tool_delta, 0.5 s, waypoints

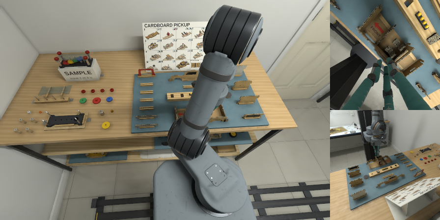R 200 662 406, 0 100 0, -6 0 100, 20. Base. Camera 775, 0 84 54, 100 0 0

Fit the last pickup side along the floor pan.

R505581470501500499508
